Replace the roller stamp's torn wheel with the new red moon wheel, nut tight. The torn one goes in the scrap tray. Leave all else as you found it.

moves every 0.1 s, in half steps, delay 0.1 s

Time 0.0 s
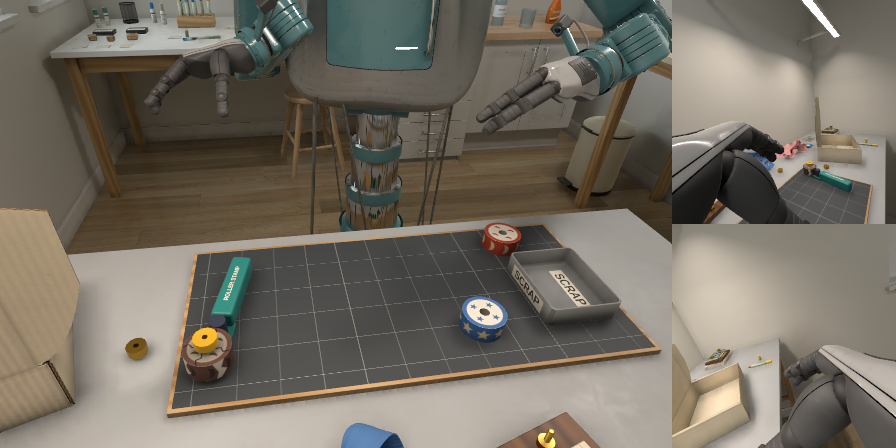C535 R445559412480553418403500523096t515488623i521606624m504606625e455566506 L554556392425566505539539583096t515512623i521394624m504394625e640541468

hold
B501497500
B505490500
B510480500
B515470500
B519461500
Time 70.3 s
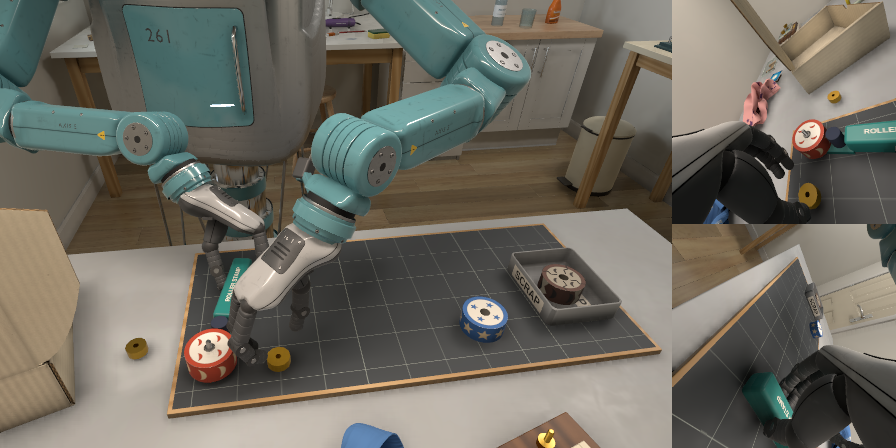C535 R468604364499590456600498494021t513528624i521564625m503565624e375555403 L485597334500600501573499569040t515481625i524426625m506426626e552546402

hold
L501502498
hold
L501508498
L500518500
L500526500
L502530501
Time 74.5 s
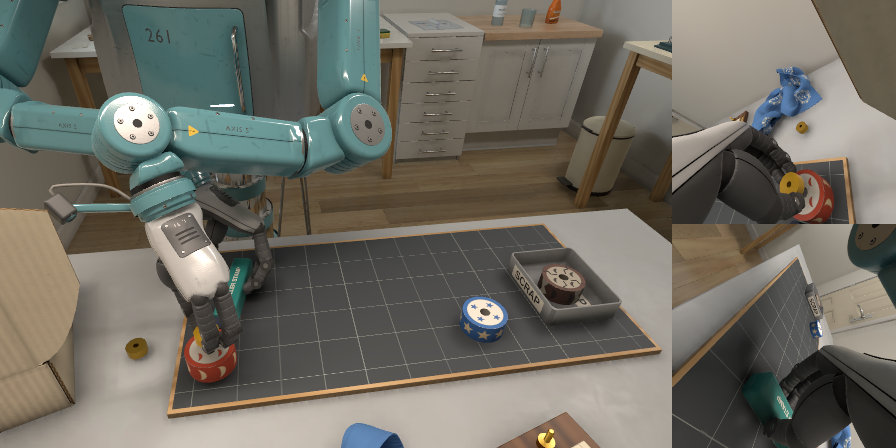C535 R468604364499590456600499494021t513528624i521564625m503565624e375555403 L466594333500600500428500569020t515470624i524435625m506436625e506562392

L501514498
L501512498
L501508498
Le505496497
hold
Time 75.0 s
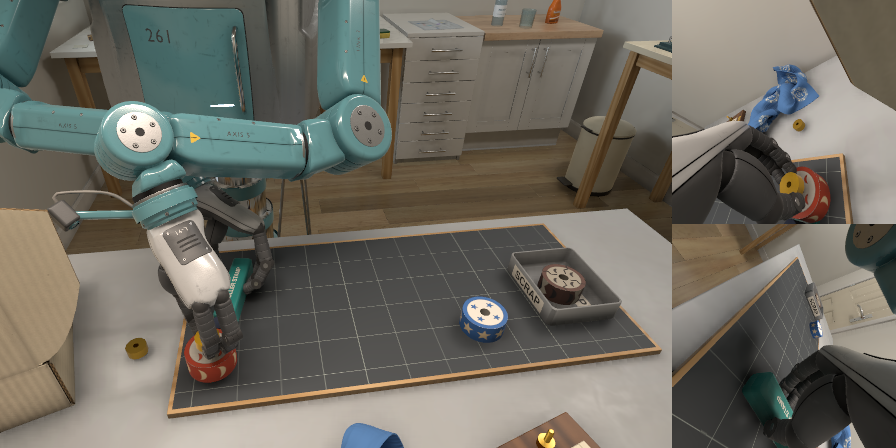C535 R468604364499590456600499494021t513528624i521564625m503565624e375555403 L466596333500600500429500570020t515470624i524435625m506436625e506563393

hold
hold
L501504498500550500500t501483495i499508497m500507497
L501504498500600500500t502477492i498511496m500510496
L502504499499620502500e620480517
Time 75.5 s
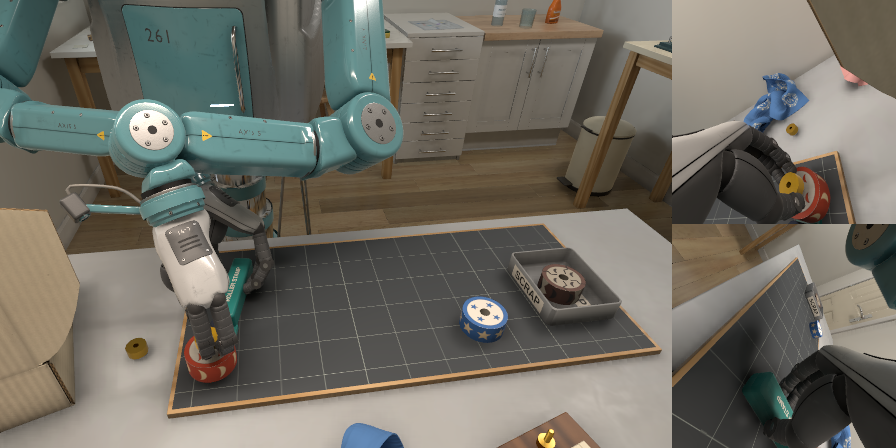C535 R468604364499590456600498494021t513528624i521564625m503565624e375555403 L466596333500600500447500585019t515470624i524436625m506436625e510562393

L501504498502622501500t503475491i498512496m499511496
L501504498502624501500
L501504498501624502500
L501502498499614504500t502476491e561444491
L501502498499602504500
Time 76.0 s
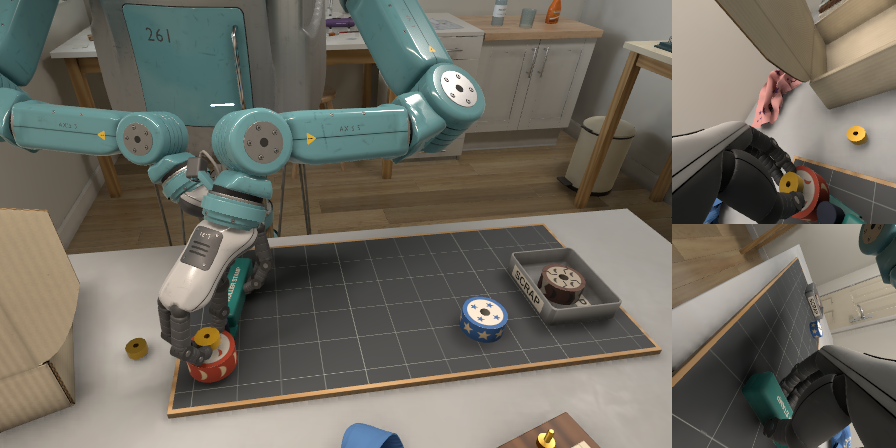C535 R468604364499590456600499494021t513528624i521564625m503565624e375555403 L466596333501600501551499586018t515469624i524436625m505437625e537554395

L501502498501594502500
L501502496502592501500
L501502496500594500500
L499504498499602502500
L499502498501608502500t501478492
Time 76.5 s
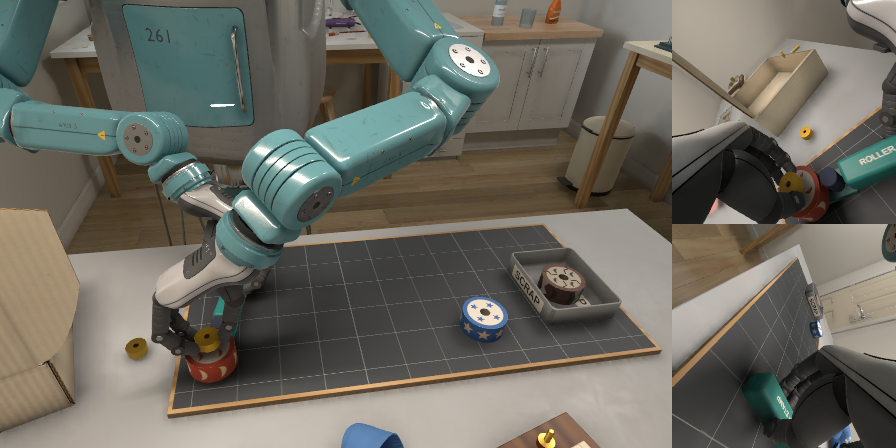C535 R468604364499590456600498494021t513528624i521564625m503565624e375555403 L466596333501600500599499516018t516469624i524436625m505436625e537544388

L499502498502608501500t500489497i499506498m500505498
L499502498500606500500t500501500i500499500m500500501
L498502499500592500500m500499500
L498502499500556500500t500501500i500498500m500498500
L500502500501508498500t499501500i500498500m500497500
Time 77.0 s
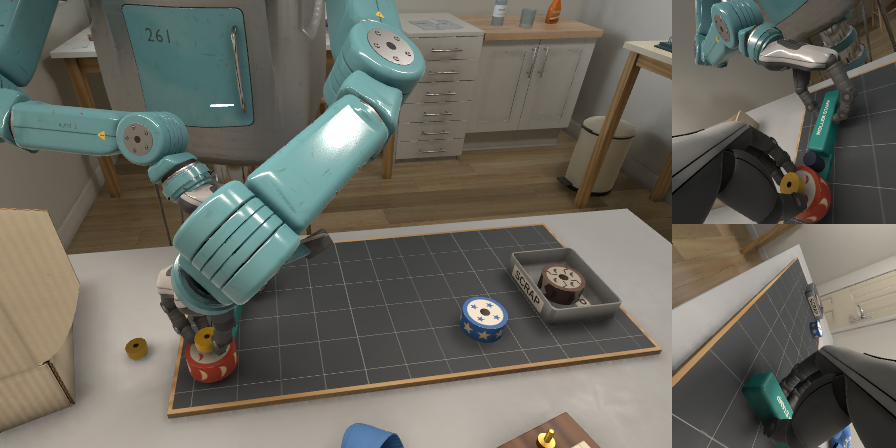C535 R468604364499590456600498494021t513528624i521564625m503565624e375555403 L466596333499600501575501434022t517472624i524434625m505436625e512538376

L501504498499454498500t499502500i500497500m500496500
L501504498501416498500t499502499e608532536
L502502499500398500500t499502499i500499500
L502502501500392500500t500502500m500499500
L502500501500390500500
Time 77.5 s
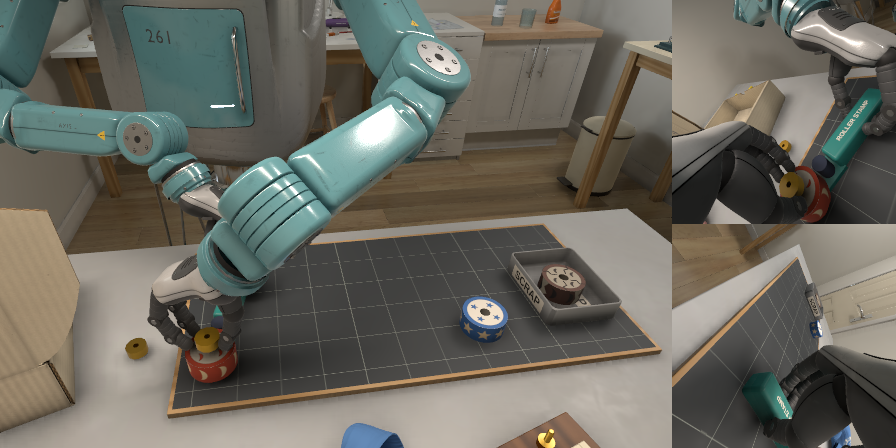C535 R468604364499590456600498494021t513528624i521564625m503565624e375556403 L466597333501600500599499485028t515475624i524432625m505432625e526542382

L500500500499394502500i500499500m501499500e558524551
L498502499499398502500t500501500m501499500e523554555
L496502499499394502500m501499500e487584559
L499502498500388500500e465582548
L504502495500382500500
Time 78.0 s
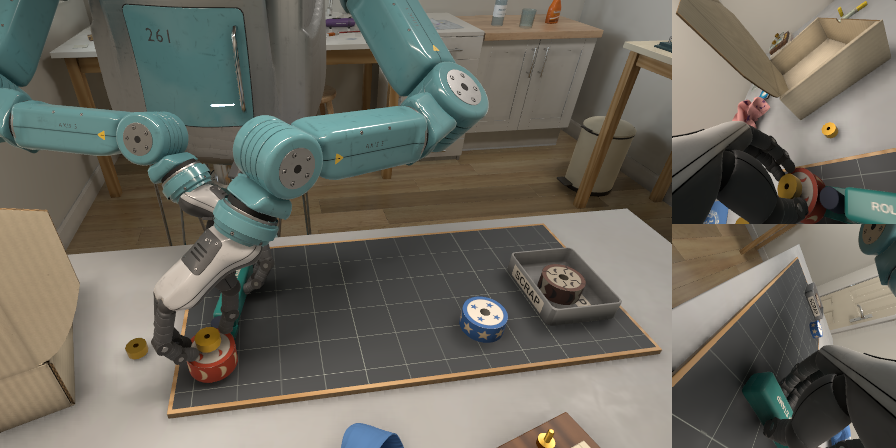C535 R468604364499590456600498494021t513528624i521564625m503565624e375555403 L465597334500600501568499573031t515476624i524431625m506430625e538553396

L504502495500378500500
L501502496501376498500i500499500
L499502498501376498500t500498500i500501500m500502500
L500502500501376498500t500496500i500507500m500505500
L500502500501384496500i500509500
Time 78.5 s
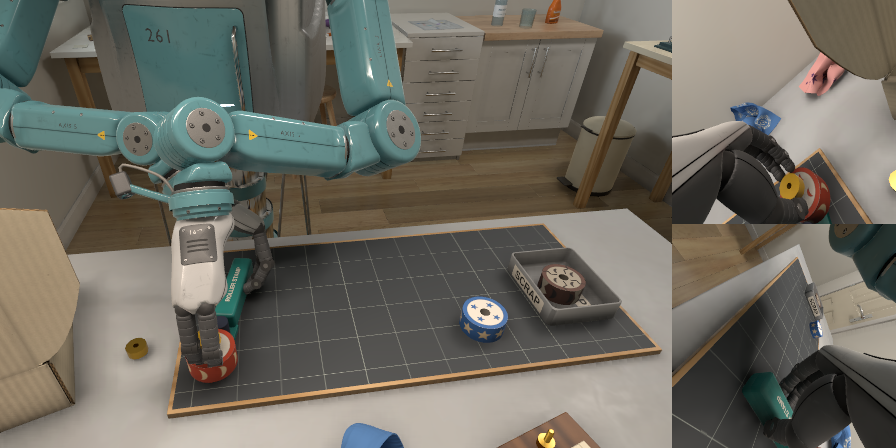C535 R468604364499590456600499494021t513528624i521564625m503565624e375555403 L466596333499600500465499594030t515476624i524431625m506431625e518567399

L498502501501424496500t500497500i500503500m500505500
L498502499501468496500t500502500i500503500m500505500
Lt500493498i499502499m500503498
L500502500502510501500t501485496i499506498m500506497
L498502499502552501500t501481495i498507498m500507496e557502504
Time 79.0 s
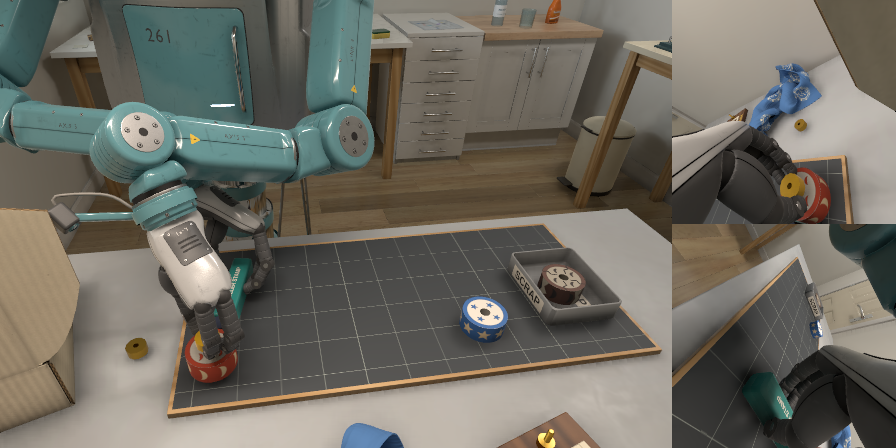C535 R468604364499590456600499494021t513528624i521564625m503565624e375555403 L466596333500600500427500569021t515473624i524437625m506436625e500567397

L501502498500596500500t501486496i499507498
L502502499500618500500t501486496i499508498m500508497
L501502498502624501500t501483495i499509497m500509497
L501502498502624501500t501480494i498510497m499510496e608462503
L501502498501622502500t501479493i498511497
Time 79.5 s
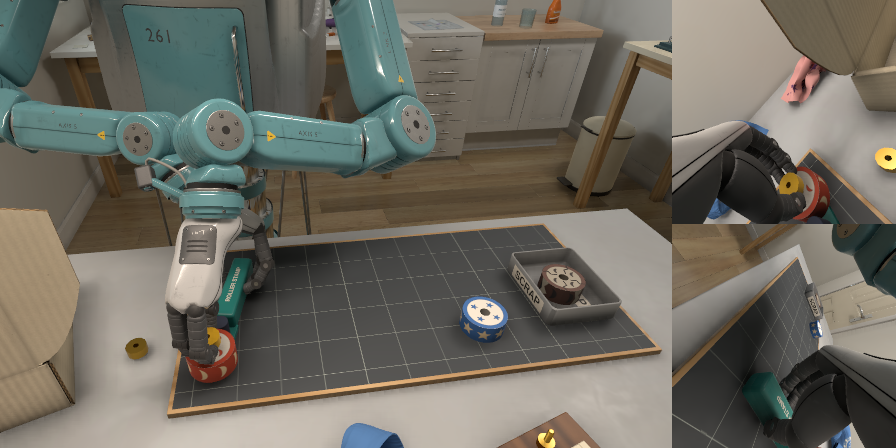C535 R468604364499590456600498494021t513528624i521564625m503565624e375555403 L466597333501600501510499599019t516471623i524437625m506436625e523565400

L501502498501616502500t501478492i498512496m499512495
L501502498501612502500
L501502498501606502500
L501502498501602502500
L501502498501604502500
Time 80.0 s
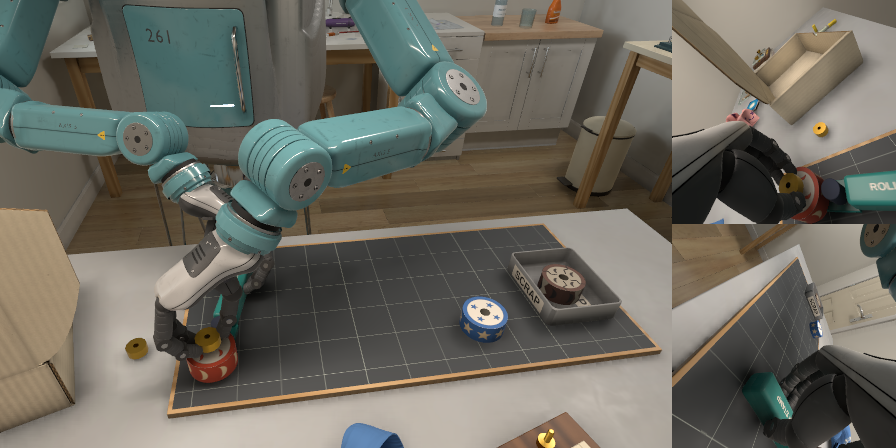C535 R468604364499590456600498494021t513528624i521564625m503565624e375555403 L466597333501600500590499543018t516470623i523437625m505437624e537553394

L501502498499612502500
L501502498499616502500t500485496i499508498m500508498
L499502498500612500500t500497499i500502499m500502499
L499502498500604500500t500501500i500499500m500499500
L501500498500568500500t500501500i500498500m500498500
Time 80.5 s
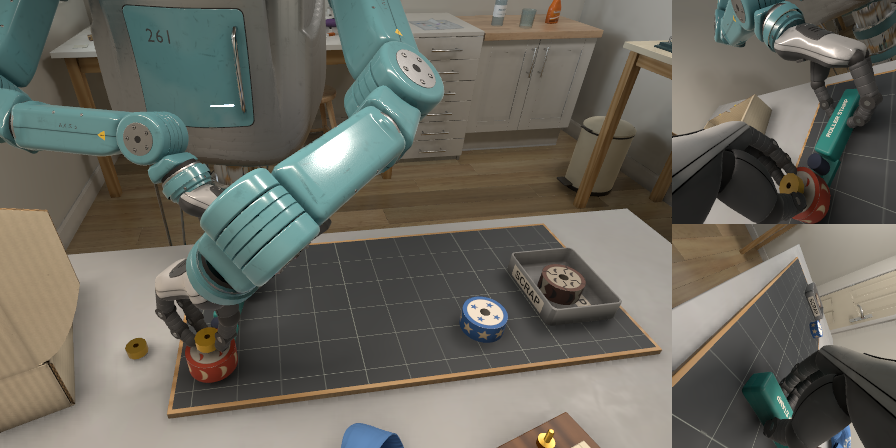C535 R468604364499590456600499494021t513528624i521564625m503565624e375555403 L466597333500600500585500448020t517472624i524437625m505437625e519544380

L501500498500524500500t500501500i500498500m500497500
L501504496501470498500t499501500i500497500m500497500
L501504496501428498500t499502499i500496500m500497500e586536534
L502504499500406500500t499502499i500497500
L502502499500406500500t499502500i500498500m500498500
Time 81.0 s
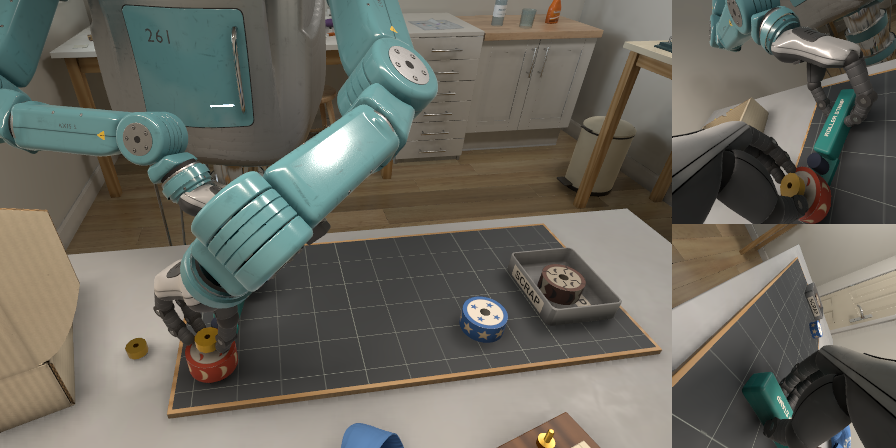C535 R468604364499590456600498494021t513528624i521564625m503565624e375555403 L466596333500600501591500459027t517475624i524433625m505433625e517543379

L501500498499436502500i500498500m500498500
L501500498499474502500t499501501m501498500
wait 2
Li500499500
hold
L501504496500480500500
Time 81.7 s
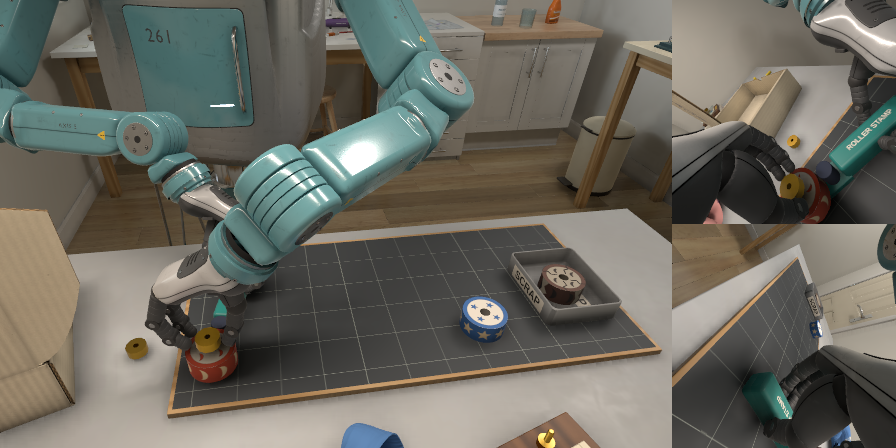C535 R468604364499590456600498494021t513528624i521564625m503565624e375555403 L466596333500600500600500495031t516477624i524430625m506430625e530548387

L501504496501438498500
L502504499501406498500e545526547
L500502500500396500500e531538549
L501500498499394502500
L499502496499392502500
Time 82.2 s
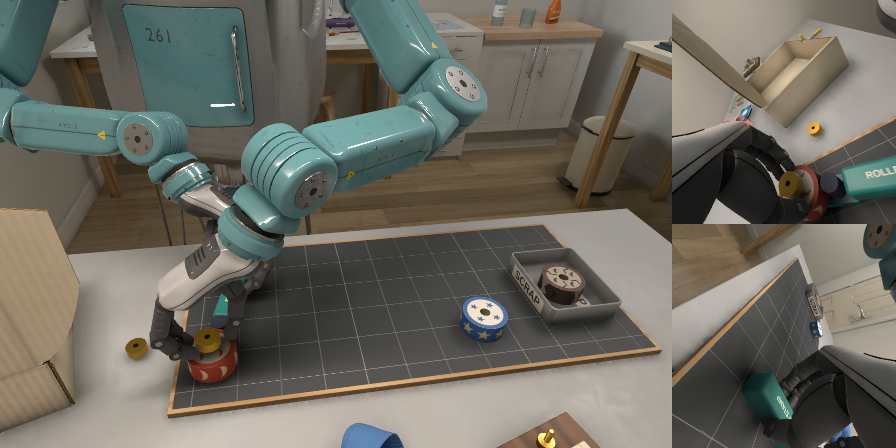C535 R468604364499590456600499494021t513528624i521564625m503565624e375555403 L466597333501600501586499551032t516477624i524430625m506430625e537553394

L499500496500390500500
L501502498500388500500
L501502496500388500500
L501502496501390498500
L501502498501390496500t499496500i500503500m500504500
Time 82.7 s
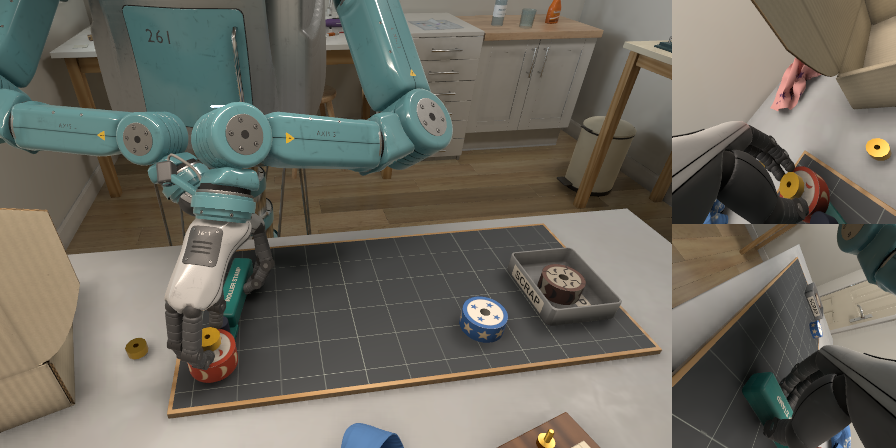C535 R468604364499590456600498494021t513528624i521564625m503565624e375555403 L466597333499600500504500600032t516477624i524430625m506430625e526564399

L501504498501388498500t499495500i500508500
L500504500501404498500i500509500m500504500
L498502499501444496500t500501500i500504500m500504500
L499502498503480497500t501501500m500504500
Li500499500m500504500
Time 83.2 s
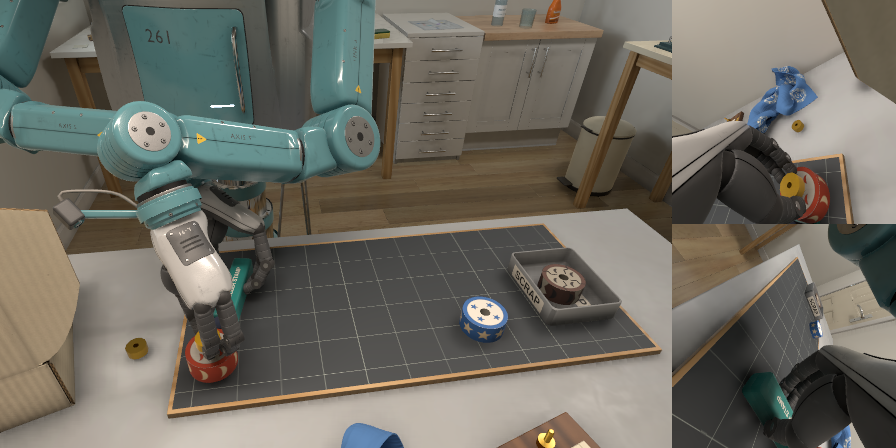C535 R468604364499590456600498494021t513528624i521564625m503565624e375555403 L466597333499600500428500570023t514474624i524436625m506434625e502567397

L501502498500520500500t501491498i499504499m500502499
L501502498500568500500t502481495i499509498m500505497e570502510
L501504498502606501500t502476493i498511497m499508496
L502502499502620501500t502476492i498511496m499509496
R493530502 L501502498499624502500t502476492i498512496e614472509
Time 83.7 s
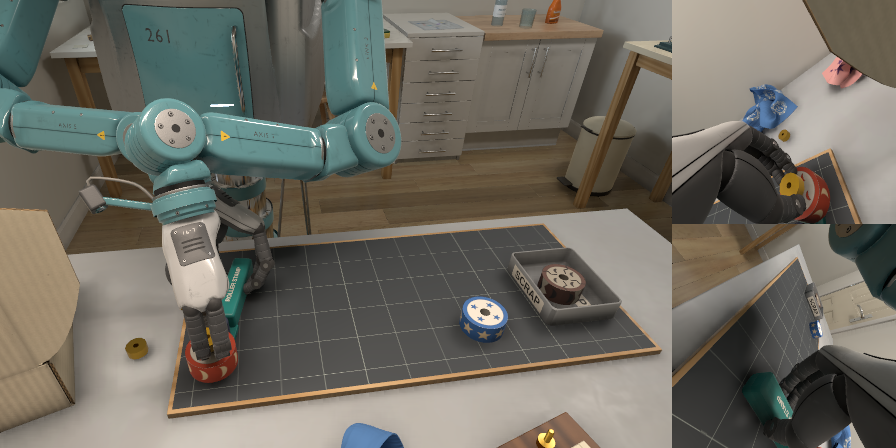C535 R468604364499590456600499494021t513528624i521564625m503565624e375555403 L466597333500600501462500592020t515472624i524437625m506437624e513567399

L501502498501624502500t502475491i498514495m500510496
L501502498501620502500
L501502498501614502500t502476492
L501502498501610502500
L501502498501606502500
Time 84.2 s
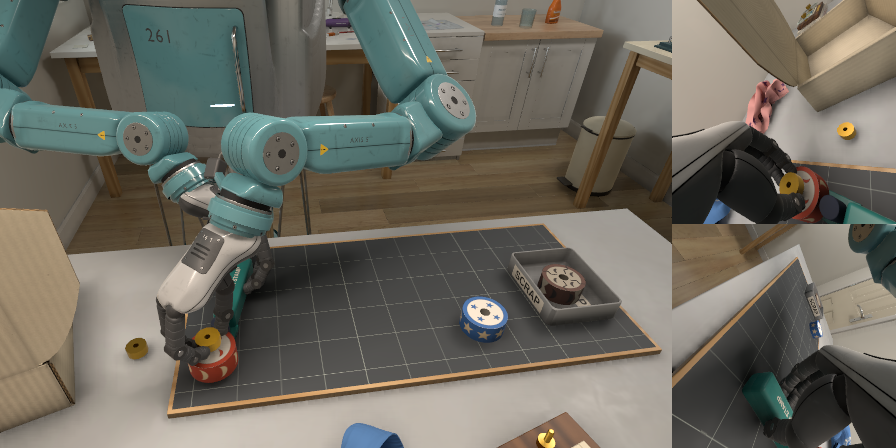C535 R468604364499590456600498494021t513528624i521564625m503565624e375555403 L466597333501600501565499576018t515471624i523437625m506438624e536556397

L502502499499602502500
L501502498499606502500
L501502498500612500500
L501502498500614500500t501488497i499507498m500505498
L501502498500612500500t501500500i500501500m500501500
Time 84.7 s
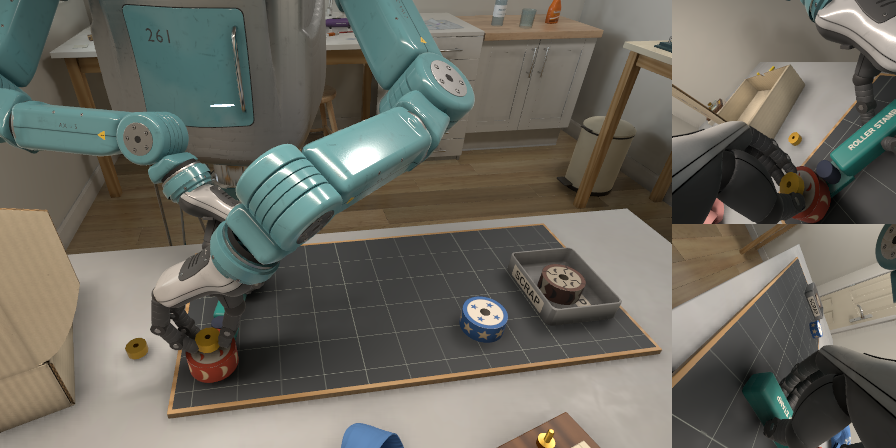C535 R468604364499590456600498494021t513528624i521564625m503565624e375555403 L466597333500600500599500489018t515471624i523437625m506438624e528547386

L501500498500596500500t500501500i500499500m500499500
L502500499500556500500t500501500i500498500m500498500
L502502499500508500500t499501500i500498500m500497500
L503504497501454498500t499502500i500497500m500497500
L503504497501416498500t499504499i500496500m500495500e601542540
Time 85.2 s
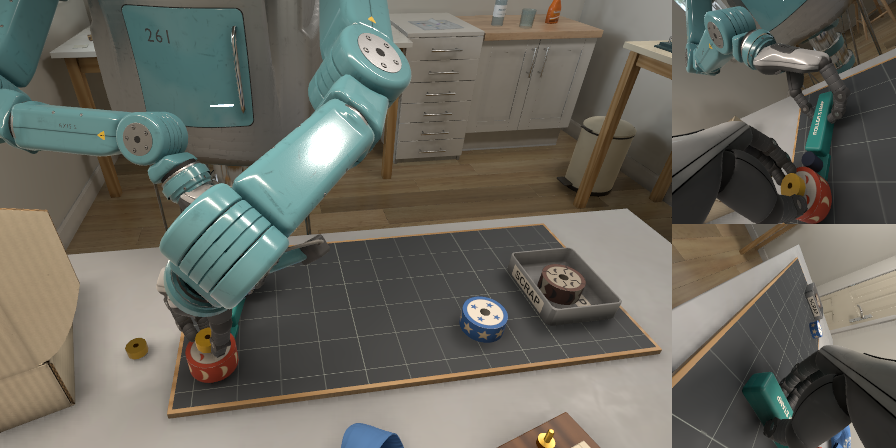C535 R468604364499590456600498494021t513528624i521564625m503565624e375555403 L466596333500600500574501433024t516474624i523435625m506436624e509539377

L502504499500394500500t500503500i500496500
L502502501500386500500m500496501
L501502498499384502500
L498502499499386502500e545552566
L498502499499388502500e502576570
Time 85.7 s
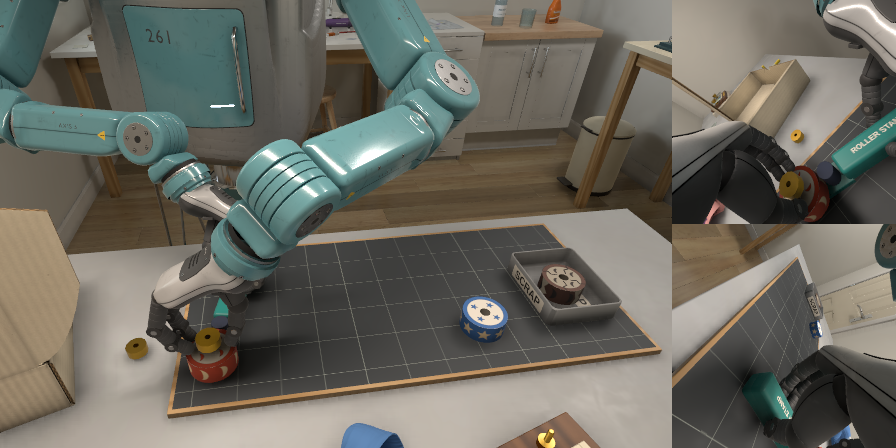C535 R468604364499590456600498494021t513528624i521564625m503565624e375556403 L466597333501600500598498517032t515477624i524430625m506430625e534549389

L501500498499384502500
L501500496500382500500e463558541
L501502496498380499500
L501502496499376498500
L501502496501376498500
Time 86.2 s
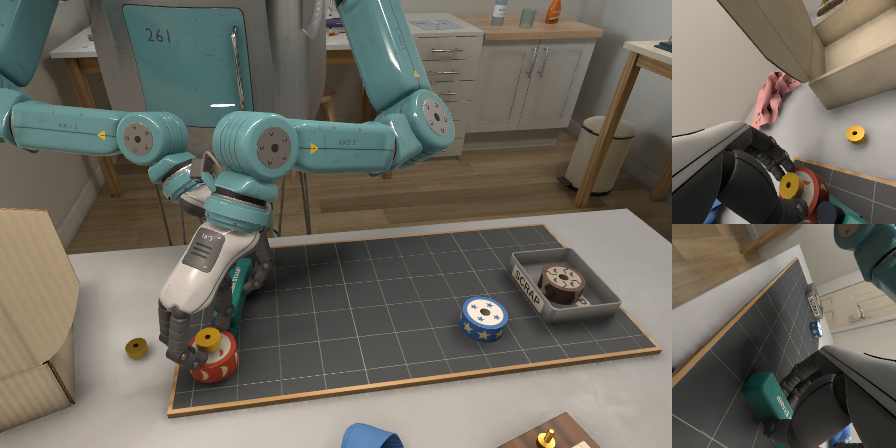C535 R468604364499590456600498494021t513528624i521564625m503565624e375555403 L466597333500600501534499594032t515477624i524430625m506430625e528565402

L501502498501376498500t500494500i500505500m500505500
L500502500501376498500
L498502501501400498500t500494500i500505500m500505500
L498502499501446496500t501500500i500505500m500505500
Lt501494498i500502499m500502499
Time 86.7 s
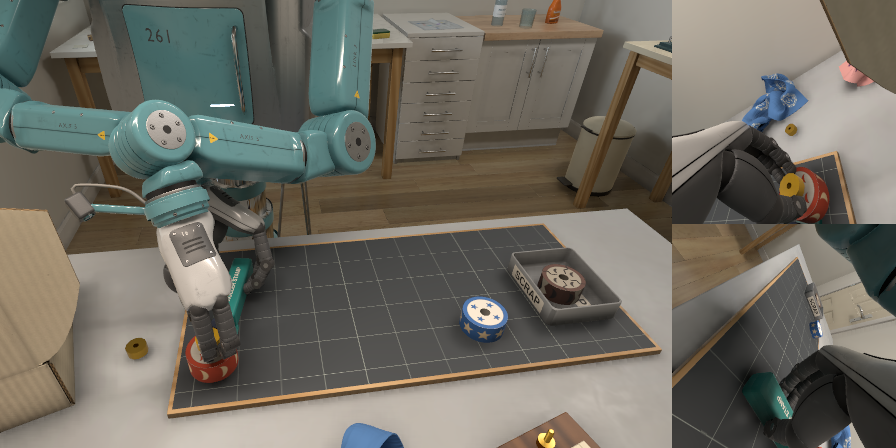C535 R468604364499590456600498494021t513528624i521564625m503565624e375555403 L466597333499600500434499575024t515473625i524435625m506434625e500570401

Lt502485496i499506498m500506497
Lt503475491i498510496m500509495
Lt503475491i498511496
L501500498500506500500t503475491i498512496m500510496
L501500496499544502500e551506505
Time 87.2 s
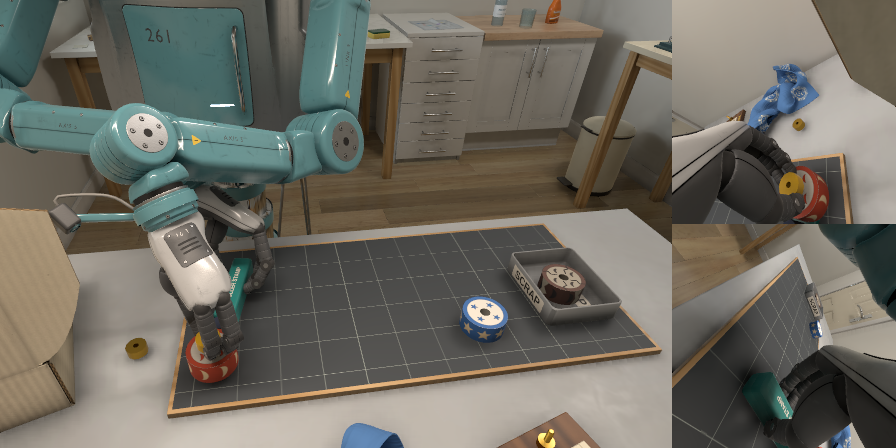C535 R468604364499590456600498494021t513528624i521564625m503565624e375555403 L466597333500600501428500570019t515470624i523436625m506437624e497569401

L501502496499592502500
L503502497500618500500
L501502498500622500500
L501502498502622501500
L501502498501624502500e596452487
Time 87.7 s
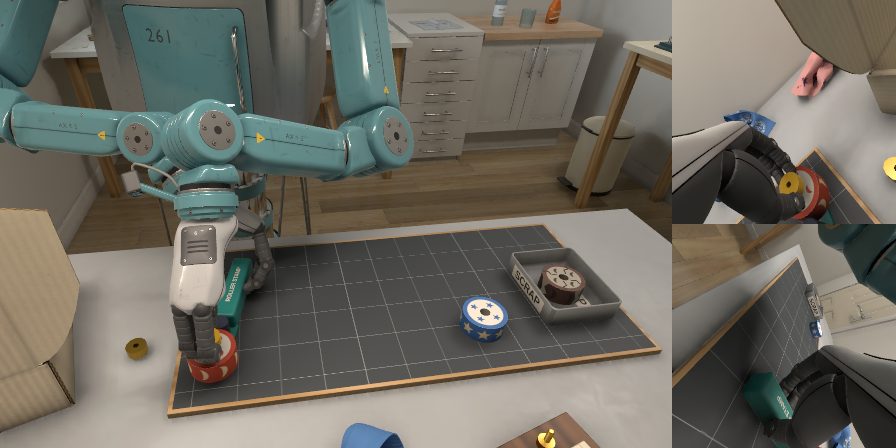C535 R468604364499590456600498494021t513528624i521564625m503565624e375555403 L466597333501600500497500600019t515470624i523436625m506437624e519569403

L501502498501622502500
L501500498501618502500
L501500498501616502500
L501502498501614502500
L501502498501614502500
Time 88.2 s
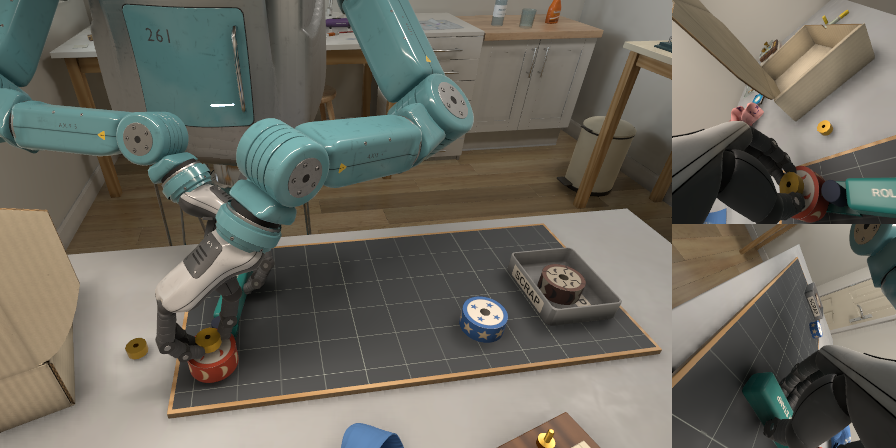C535 R468604364499590456600498494021t513528624i521564625m503565624e375555403 L466597333501600500587499549019t515470624i523436625m506437624e534556396

L501500498501618502500t502478492
L501500498499618502500t501489497i500506498m500504498
L501500498499612502500t500501500i500499500m500501500
L501500498500592500500m500499500
L501500498500552500500t500501500i499498500m500498500
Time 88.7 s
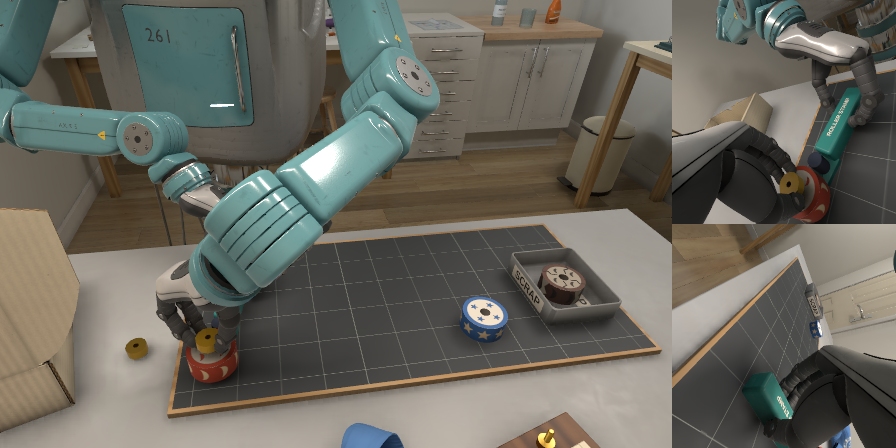C535 R468604364499590456600498494021t513528624i521564625m503565624e375555403 L466597333499600500586501449020t515471624i524435625m507437624e515544380

L501502498501502498500t500501500i500498500m500498500
L502504499501450498500t500502500i500497500m500496500
L502504499499414498500t500503500
L504504499500392500500i500499500
L502502499500380500500
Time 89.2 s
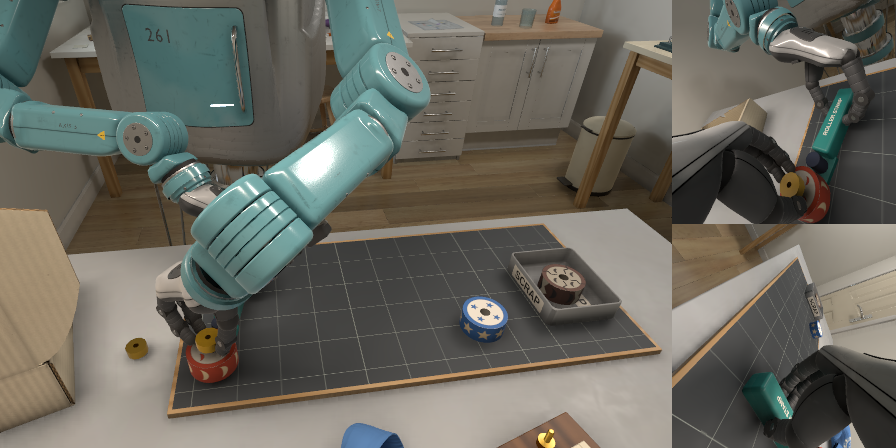C535 R468604364499590456600498494021t513528624i521564625m503565624e375555403 L466597333501600500591499458027t515475624i523432625m506433625e517546381

L502502499500378500500t500501500i500499500m500499500
L500500500499382502500m500498500e542552569
L499500498499384502500
L499502498499382502500
L499502498498380499500e458552536
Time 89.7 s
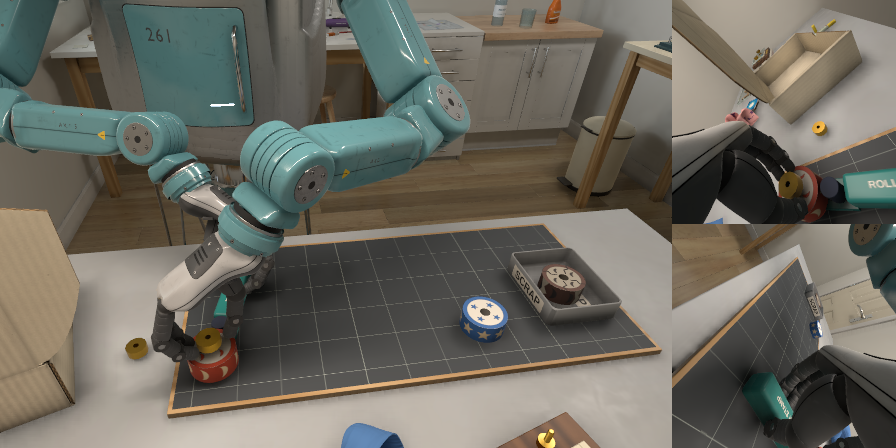C535 R468604364499590456600498494021t513528624i521564625m503565624e375555403 L466597333501600501580499560030t515476624i523431625m507430625e533559398

L501502498498378499500i500499500
L501502496500378500500
L501502496500376500500i501500500
L501502498501376498500t500496500i500504500m500504500
L500502500503378497500i500509500e381496479
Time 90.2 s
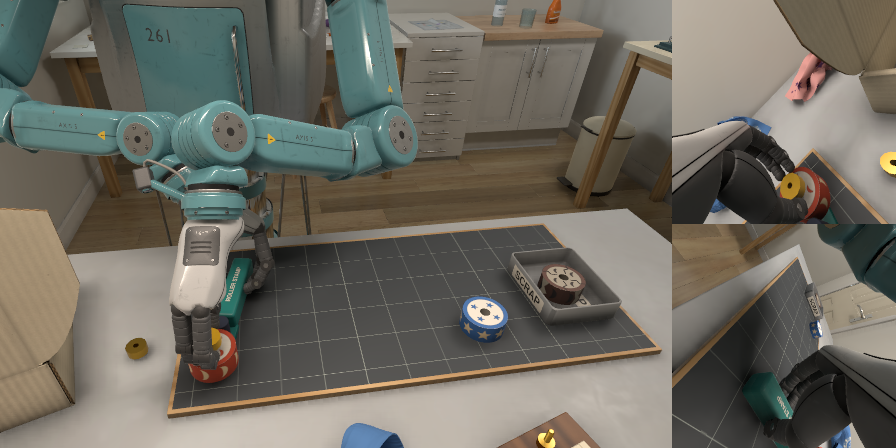C535 R468604364499590456600498494021t513528624i521564625m503565624e375555403 L466597333499600500483500598031t515476624i523430625m507430625e514571404

L498502501503410497500i500504500
L498502499501456496500t500502500i500504500m500504500
L500502500501488498500i500499500m500504501
L501502498500502500500
L501504498502538501500t501494499i500503499m500501499
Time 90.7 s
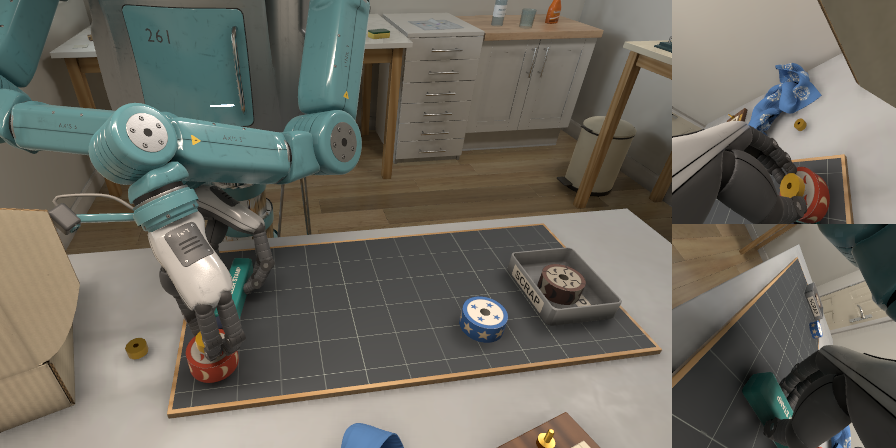C535 R468604364499590456600498494021t513528624i521564625m503565624e375555403 L466597333500600500427500568025t515475624i524435625m507435625e496569401

L501504498502586501500t502483496i499508498m500505497
L500504500500614500500t502475492i498512496m499509495e614504517
L500502500500622500500t501476492i498511496m499510495
L501502498502624501500i498512496m499511495
L502500499501624502500m500511496
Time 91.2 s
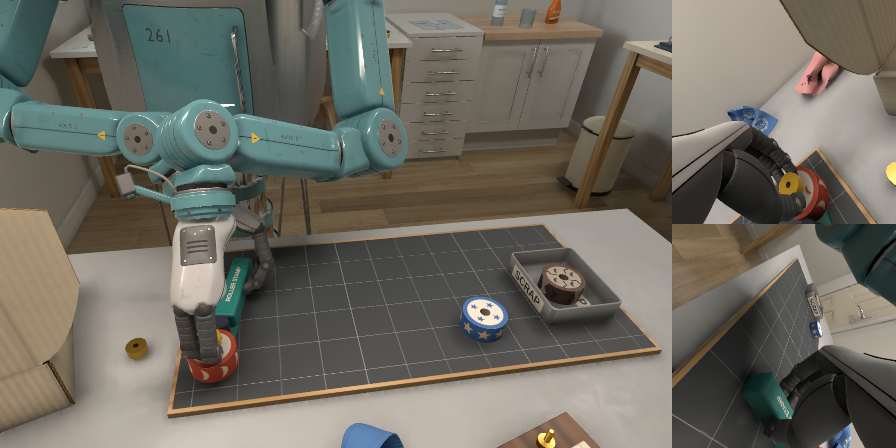C535 R468604364499590456600498494021t513528624i521564625m503565624e375555403 L466597333501600500492500600019t516471623i523437625m506437624e517570404

L502500499501622502500
L502502499501618502500
L501502498501616502500
L501500496501616502500
L501500496501618502500
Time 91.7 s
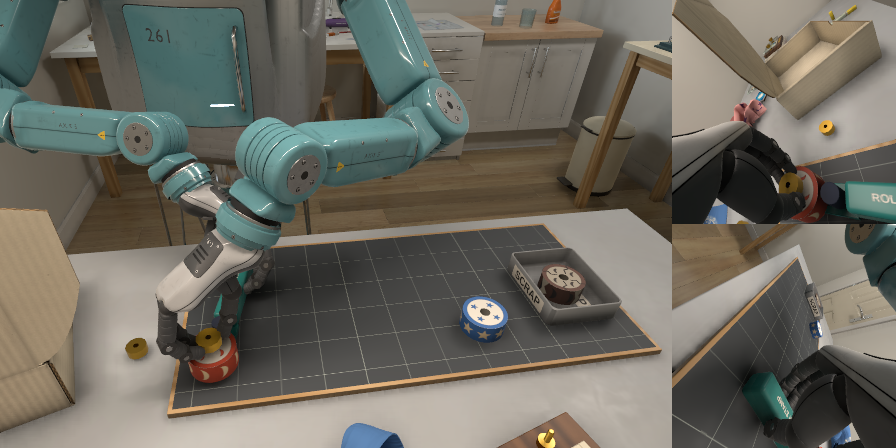C535 R468604364499590456600498494021t513528624i521564625m503565624e375555403 L466597333501600500585499553018t516470623i523437625m506436625e533558397

L501502496501622502500
L501500496499620502500t500489497i499506498m500506498
L501500498500614500500t499500500i499500500m500500501
L501500498500596500500t500501500i500499500m500499500
L501500498500556500500t500501500i500498500m500498500
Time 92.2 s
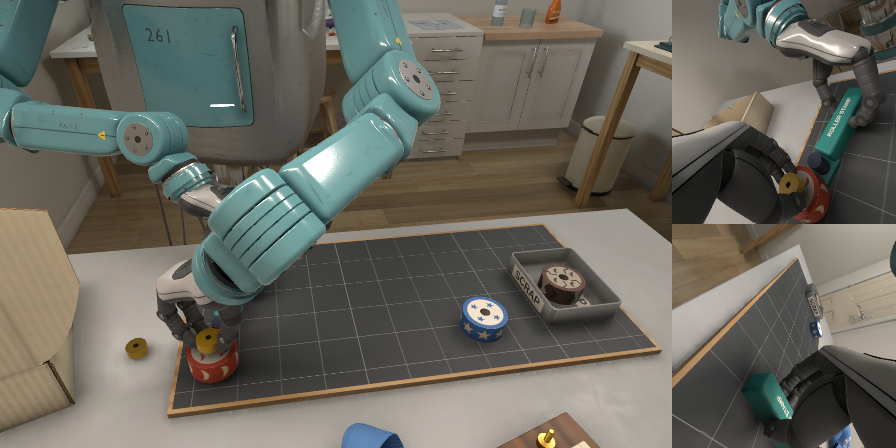C535 R468604364499590456600498494021t513528624i521564625m503565624e375555403 L466597333500600500587500451020t516471624i523437625m506436625e515545381

L501500498501508498500t500501500i500498500m500498500
L501502498501456498500t499502500i500497500m500497500
L501504498501416498500t499503500i500497500m500497500
L502504499501394498500
L502502499500382500500i500498500m500498500
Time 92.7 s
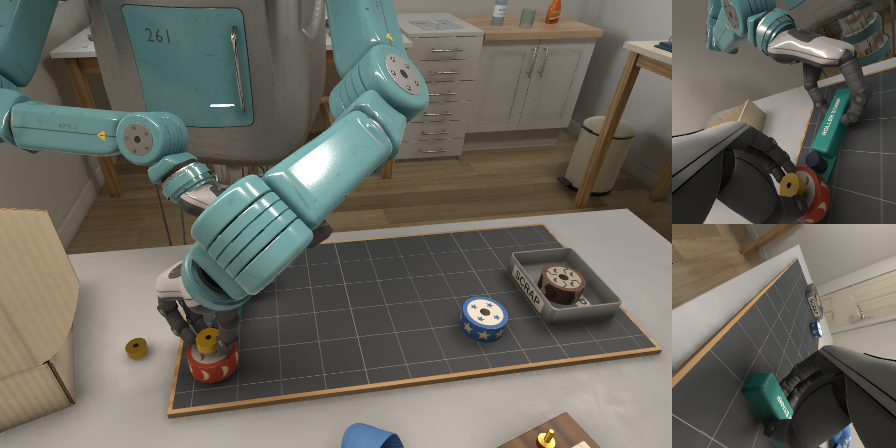C535 R468604364499590456600498494021t513528624i521564625m503565624e375555403 L466597333500600500590500457027t516475624i523433625m506433625e517546382

L501502498500380500500i500498500m500498500
L498502499499382502500e545550568
L499500498499384502500e513556562
L501500498500382500500
L501502498500380500500i500499500
